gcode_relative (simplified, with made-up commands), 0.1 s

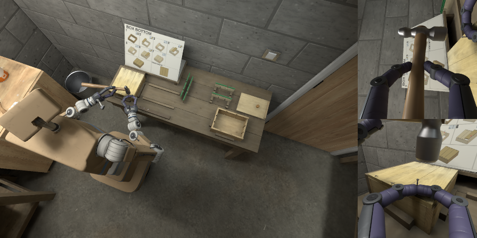R 425 -69 82, 82 57 0, 57 -82 0, 0, tips 0 -7 130, 0 5 131. L 399 -6 186, 78 -62 7, 6 -3 -100, 15, tips 0 17 145, 0 -14 146. Base. Camera -16 -629 1385, 29 12 -95, 35 -94 -1

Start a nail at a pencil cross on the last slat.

T1 G91 G1 X0.0 Y1.2 Z0.1
T2 G91 G1 X2.0 Y-8.1 Z47.3 A-5.6 B-1.9 C0.1 S0.1
